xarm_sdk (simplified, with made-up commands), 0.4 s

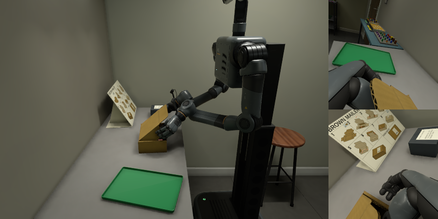R 479 -143 945, 68 50 -54, 36 -86 -36, 51, tips 17 13 124, 27 80 124, 6 80 124, -15 79 121. L 482 90 947, 78 -19 -60, -15 -98 12, 0, tips 16 -36 123, 24 -50 124, 6 -51 125, -13 -51 122. Base. Camera 491 1115 1462, -4 -94 -35, -100 5 -2
right.set_servo_cartesian([478.5, -142.6, 944.6, -145.9, -49.6, -4.9])
right.set_gripper_position(452)
right.move_thumb(16.5, 12.5, 123.6)
right.move_index(26.6, 80.5, 124.2)
right.move_middle(5.6, 79.7, 124.3)
right.move_ring(-15.5, 78.9, 120.9)
left.set_servo_cartesian([482.1, 90.3, 947.0, 168.2, -52.3, 0.9])
left.set_gripper_position(0)
left.move_thumb(16.0, -36.4, 122.7)
left.move_index(23.7, -49.6, 123.9)
left.move_middle(5.6, -51.5, 124.5)
left.move_ring(-12.9, -51.5, 121.7)
base.move(0.0, 0.0, 0.0)

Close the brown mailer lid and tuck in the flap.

right.set_servo_cartesian([473.8, -142.5, 949.7, -146.7, -48.3, -3.8])
right.set_gripper_position(444)
right.move_thumb(16.3, 13.0, 123.6)
right.move_index(26.3, 80.7, 124.1)
right.move_middle(5.6, 80.1, 124.2)
right.move_ring(-15.7, 80.3, 120.9)
left.set_servo_cartesian([484.3, 90.1, 943.9, 168.4, -51.6, 0.4])
left.set_gripper_position(2)
left.move_thumb(23.4, -68.5, 107.7)
left.move_index(22.7, -35.1, 117.0)
left.move_middle(5.6, -43.7, 120.3)
left.move_ring(-12.0, -43.6, 117.8)
